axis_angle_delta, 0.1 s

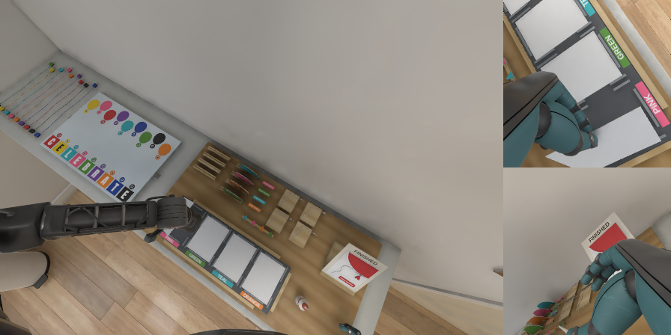R -28 -256 147, 65 75 -13, 76 -66 0, 58, tips 15 10 124, 24 83 126, 6 83 125, -10 40 66. L 296 258 134, 31 58 -75, 34 68 66, 0, tips 15 -43 124, 16 -55 125, 7 -44 66, -10 -41 59. Base. Head 3 69. Camera 216 3 873, 36 2 -93, 4 -100 0

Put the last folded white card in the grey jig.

right position: 0.0 0.0 0.0; thumb: 0.0 0.0 0.0; index: 0.0 0.0 0.0; middle: 0.0 0.0 0.0; ring: 0.0 0.0 0.0
left position: -0.9 0.2 -1.4; rotation: 0.55 0.07 -0.83 3.3; gripper: 0.0; thumb: 0.1 -0.5 -0.2; index: 0.1 0.6 -0.2; middle: 0.0 0.0 0.0; ring: 0.0 0.0 0.0
base: 0.0 0.0 0.0
head: -0.1 0.0
